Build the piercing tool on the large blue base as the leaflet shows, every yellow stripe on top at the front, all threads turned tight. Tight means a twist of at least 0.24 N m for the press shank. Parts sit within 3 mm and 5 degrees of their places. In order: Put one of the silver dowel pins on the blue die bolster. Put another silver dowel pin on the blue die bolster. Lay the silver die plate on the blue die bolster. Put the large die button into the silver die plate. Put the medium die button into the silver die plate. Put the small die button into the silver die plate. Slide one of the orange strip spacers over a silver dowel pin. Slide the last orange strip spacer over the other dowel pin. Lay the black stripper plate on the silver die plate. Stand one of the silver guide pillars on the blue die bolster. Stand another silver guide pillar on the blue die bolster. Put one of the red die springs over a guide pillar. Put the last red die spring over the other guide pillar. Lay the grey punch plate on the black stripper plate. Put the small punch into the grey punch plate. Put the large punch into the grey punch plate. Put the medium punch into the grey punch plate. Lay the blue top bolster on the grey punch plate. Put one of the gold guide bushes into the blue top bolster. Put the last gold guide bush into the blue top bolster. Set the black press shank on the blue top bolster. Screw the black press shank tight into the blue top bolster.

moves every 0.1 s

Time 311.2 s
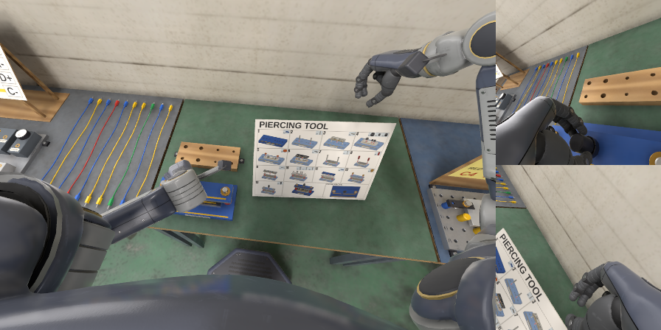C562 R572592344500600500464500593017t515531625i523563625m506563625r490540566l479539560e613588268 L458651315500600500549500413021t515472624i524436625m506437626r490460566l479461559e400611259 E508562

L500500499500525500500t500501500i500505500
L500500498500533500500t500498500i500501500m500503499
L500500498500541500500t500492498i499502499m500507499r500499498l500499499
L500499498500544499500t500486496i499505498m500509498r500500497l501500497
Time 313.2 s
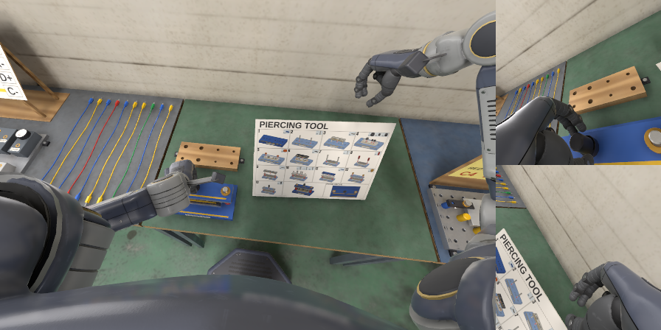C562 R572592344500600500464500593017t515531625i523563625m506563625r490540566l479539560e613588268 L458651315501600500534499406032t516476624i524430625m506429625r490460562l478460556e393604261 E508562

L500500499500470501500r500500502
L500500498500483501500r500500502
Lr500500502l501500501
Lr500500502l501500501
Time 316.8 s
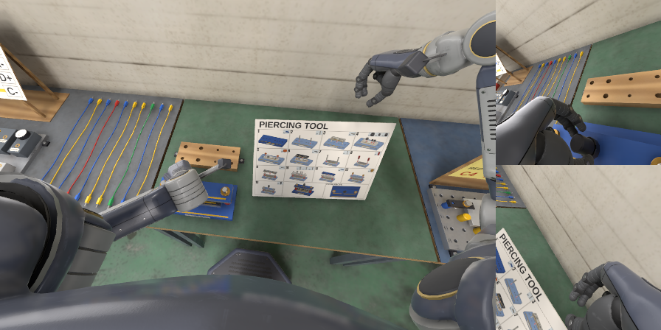C562 R572592344500600500464500593017t515531625i523563625m506563625r490540566l479539560e613588268 L457651315500600501558500418032t516477624i524429625m506430625r491460565l479461557e401613261 E508562

hold
L499500499500500500500l500500502
hold
L500499499500501500500t500496500i500506500m500505500
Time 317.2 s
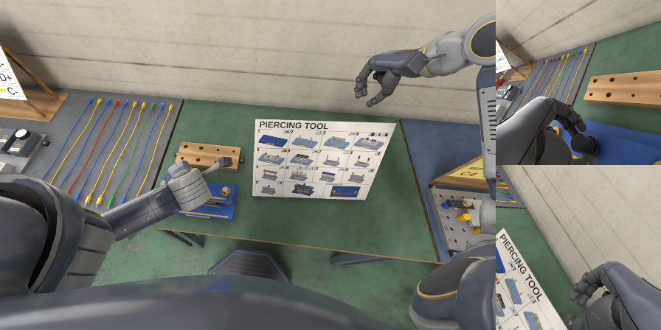C562 R572592344500600500464500593017t515531625i523563625m506563625r490540566l479539560e613588268 L457651315500600500559500420032t515477624i524429625m506430625r491460566l478461560e403613261 E508562

L500499499500502500500
L500500499500504500500t500496500i500506500m500505500
L500500499500505500500t500497500i500506500m500505500
L500500499499508499500t500497500i500506500m500505500
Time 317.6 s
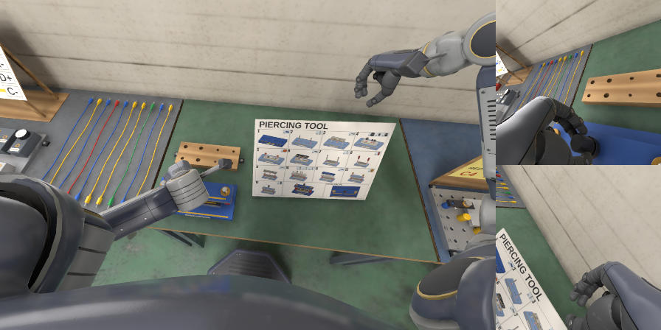C562 R572592344500600500464500593017t515531625i523563625m506563625r490540566l479539560e613588268 L457651315500600500555500417022t515473624i524437626m506436625r491460566l478461560e401612261 E508562

L500500499499514499500t500501500i500506500m500505500
L499500499500521500500t500498499i499502499m500501499
L499500498500529500500t500492498i499504498m500502498r500500499l501500498
L500500498500537500500t501485497i498506498m500504498r500500497
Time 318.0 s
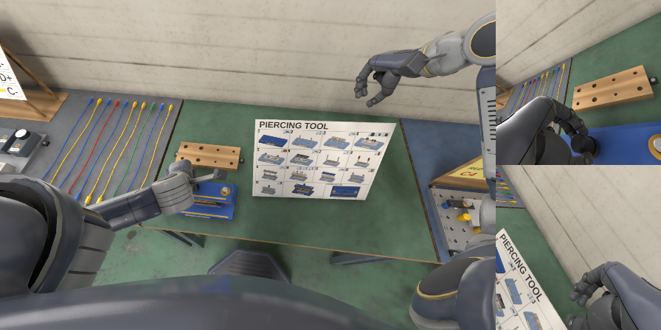C562 R572592344500600500464500593017t515531625i523563625m506563625r490540566l479539560e613588268 L457651315500600499527499404019t516473624i524438626m506439625r491460566l478461559e390600262 E508562

L501500498500544499500t500485496i499508497m500505498l501500497
L500499498500542499500r500500497
L500499498500534499500i498509497m500506498r500500497l501500498e483442515
L500499499500522499500t500488497i498510497l500500498
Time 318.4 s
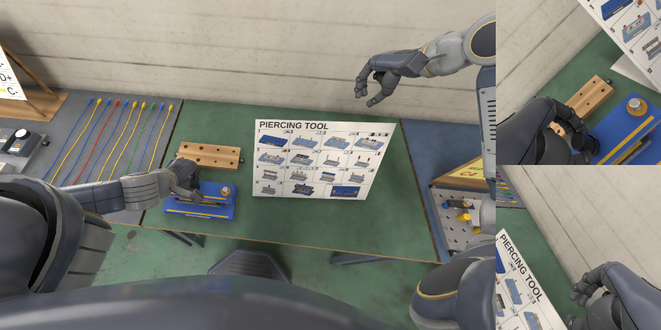C562 R572592344500600500464500593017t515531625i523563625m506563625r490540566l479539560e614588268 L457651315500600499468499405017t516470624i524438626m506439625r491460562l479461556e378573267 E508562

L500499499500510499500r499500497l500500498
hold
L500499498501500500500t500487496r500500497l500499498
hold
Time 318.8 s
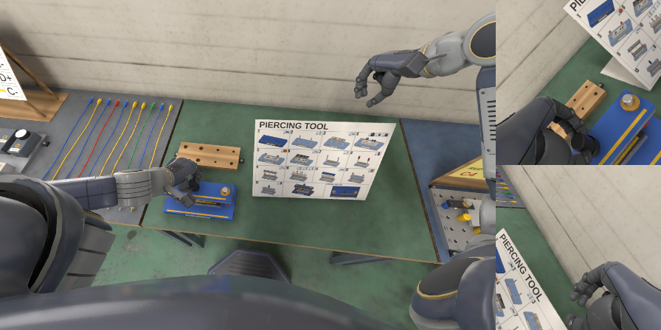C562 R572592344500600500464500593017t515531625i523563625m506563625r490540566l479539560e613588268 L457651315500600500460500408017t516471624i524438626m506439625r490460559l479460554e377569268 E508562

hold
L500499498500498500500t500494499i499505499m500503499
L500499498500495500500t500501500i500501500m500501500r500500501l500501501
L500499498500490500500t500502500i500499500m500499500
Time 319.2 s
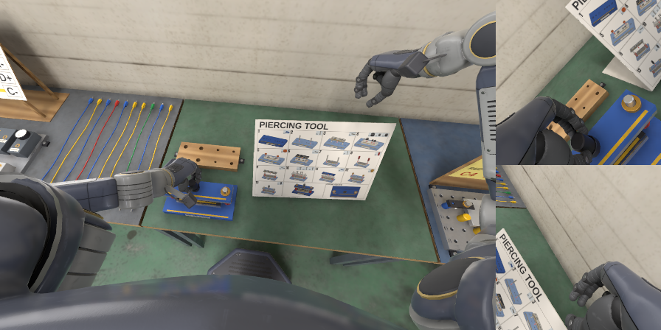C562 R572592344500600500464500593017t515531625i523563625m506563625r490540566l479539560e613588268 L457651315500600500463500407019t515471624i525438626m506438625r491460558l479460553e377571267 E508562

L500500498500483500500t500503500i500497500m500497500
L500500499500474500500t500503500i500496500m500496500e514543492
L500500499500466500500t500505500i500492499m500493499r500500502l500500502
L500500499500458501500t500503500i499494499
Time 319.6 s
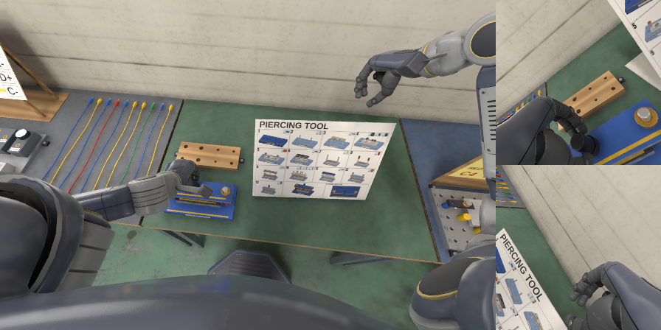C562 R572592344500600500464500593017t515531625i523563625m506563625r490540566l479539560e613588268 L458651315501600500500500400027t515475624i525433626m506433625r491460559l478461554e383588262 E508562

L500499500500454501500m500496500
L501499499500460501500i499500500r500500502l500500502
L501500498500470501500
L500501498500483501500r500500502
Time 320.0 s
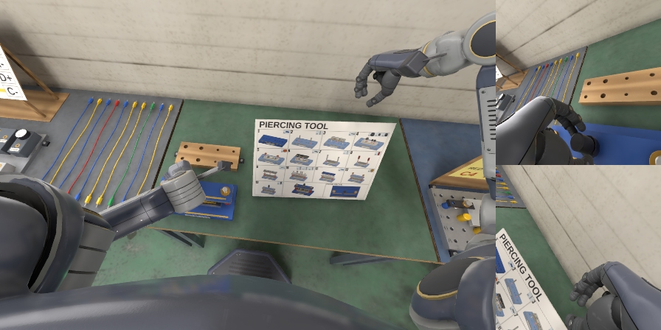C562 R572592344500600500464500593017t515531625i523563625m506563625r490540566l479539560e613588268 L457651315501600500555500417033t515477624i524430625m506429625r491460562l478461557e401612260 E508562

Lr500500502l501500502
hold
Lr500500502
Ll500500501
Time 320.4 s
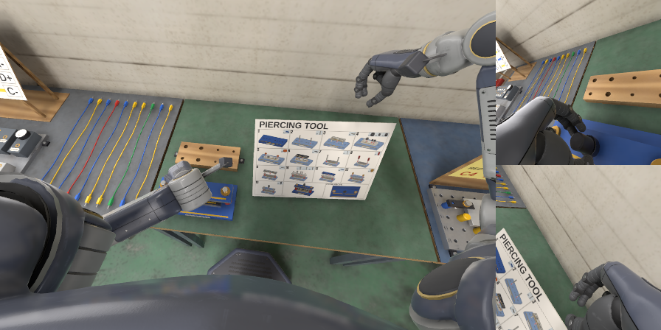C562 R572592344500600500464500593017t515531625i523563625m506563625r490540566l479539560e613588268 L458651315500600500559500420033t515477624i524430625m506429625r491460564l479461559e404614260 E508562

Lr499500502
L500499499500501500500t500496500i500504500m500505500
L499499499500502500500
L499500500500504500500t500496500i500504500m500505500
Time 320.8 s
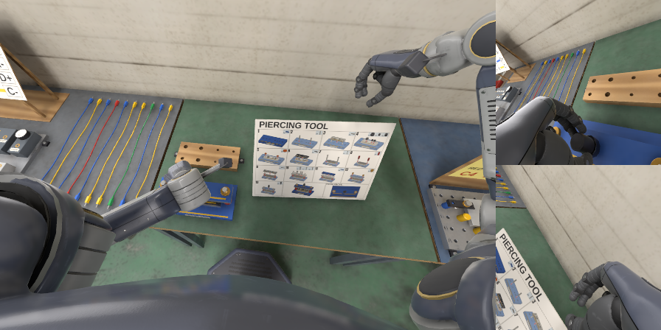C562 R572592344500600500464500593017t515531625i523563625m506563625r490540566l479539560e613588268 L457651315500600500558500418025t515474624i524433625m506434625r490460566l479461559e403614260 E508562

L499500500500505500500t500497500i500504500m500505500
L499499499500508499500t500497500i500504500m500505500
L499499499500513499500t500501500i500505500m500505500
L499500499500521500500i500505500m500501500
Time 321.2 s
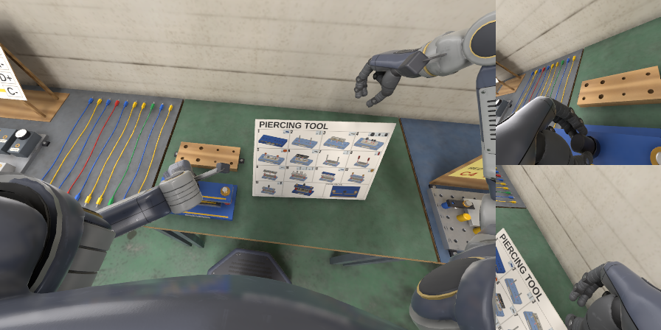C562 R572592344500600500464500593017t515531625i523563625m506563625r490540566l479539560e613588268 L457651315500600500543500410021t516474624i524438626m506438626r490460566l479461559e398609260 E508562

L500500499500529500500t500496499i500501499m500502499
L500500499500537500500t500490498i499503499m500503498r500499498l500500498
L500500498500544500500t501486497i499505498m500506497r500500497l501500497
L500499498500542499500t500486496i499506498
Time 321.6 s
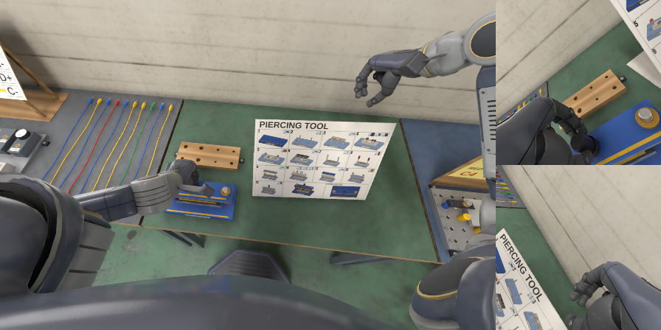C562 R572592344500600500464500593017t515531625i523563625m506563625r490540566l479539560e613588268 L457651315499600500486499401018t517471624i524437625m506439625r490460564l479461557e382587263 E508562

L500499499500534499500i499507498r500500497l501499497
L500499499500522499500t499488497m500506498r500500497e491460514
L500499499500510499500t498488497l500500498
Lr500500497l500500498
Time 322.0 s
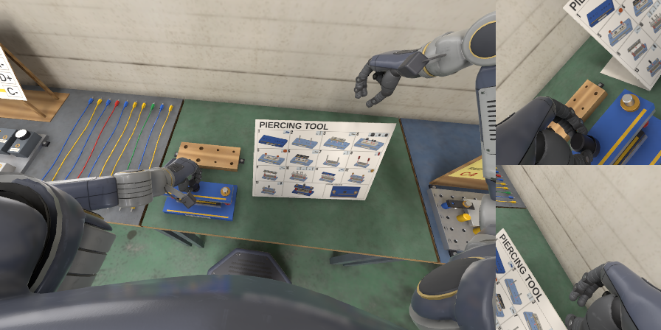C562 R572592344500600500464500593017t515531625i523563625m506563625r490540566l479539560e613588268 L457651315500600499460499409018t516471624i524438625m506439625r490460561l479460555e377570268 E508562

hold
Lr500499497l500499498
L499499499500499500500t499494499i499503499m500503499r500500499l500500499
L500499499500497500500t500501500i500501500m500501500r500500501l500500501
